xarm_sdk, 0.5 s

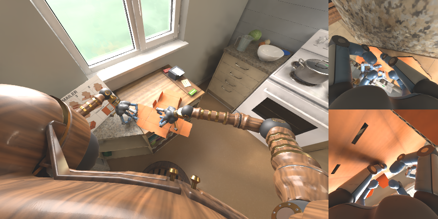R 519 178 14, 7 67 -74, 8 73 67, 12, tips 0 2 176, 34 0 132, 0 34 132, -34 0 133. L 442 374 23, -8 -67 -74, 9 74 -67, 15, tips 0 0 179, 34 0 132, 0 -35 132, -35 0 132. Base. Camera 101 23 816, 52 16 -84, 30 -96 0
right.set_servo_cartesian([518.5, 178.3, 13.8, 137.6, 0.1, 173.8])
right.set_gripper_position(53)
right.move_thumb(0.0, 2.4, 176.4)
right.move_index(34.1, -0.2, 132.2)
right.move_middle(0.2, 34.2, 132.3)
right.move_ring(-34.4, 0.4, 132.6)
left.set_servo_cartesian([441.9, 373.5, 23.4, -137.9, -0.1, 173.3])
left.set_gripper_position(65)
left.move_thumb(0.0, 0.0, 178.9)
left.move_index(33.9, 0.2, 132.2)
left.move_middle(0.2, -34.6, 132.5)
left.move_ring(-34.6, -0.4, 131.8)
base.move(0.0, 0.0, 0.0)

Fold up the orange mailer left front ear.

right.set_servo_cartesian([518.4, 178.5, 6.8, 138.2, -0.1, 173.7])
right.set_gripper_position(148)
right.move_thumb(0.0, -19.6, 187.0)
right.move_index(34.2, -0.2, 132.1)
right.move_middle(0.2, 34.3, 132.2)
right.move_ring(-34.5, 0.5, 132.5)
left.set_servo_cartesian([440.8, 359.2, 13.6, -138.0, -0.1, 173.3])
left.set_gripper_position(66)
left.move_index(34.0, 0.2, 132.1)
left.move_middle(0.3, -34.7, 132.4)
left.move_ring(-34.7, -0.4, 131.7)
base.move(0.0, 0.1, 0.0)
